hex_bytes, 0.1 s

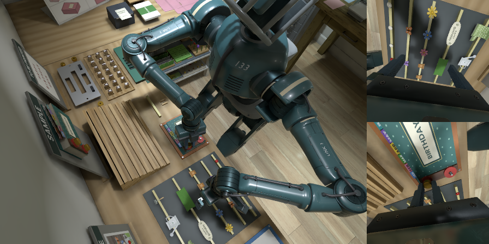R 103 877 390, 7 98 -19, 93 1 36, 20. L 175 825 170, 0 100 0, -84 0 -54, 110. Base. Camera 936, 8 87 49, 100 -9 0

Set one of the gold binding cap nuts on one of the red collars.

800800800800800800B33800800800800800800000800800800
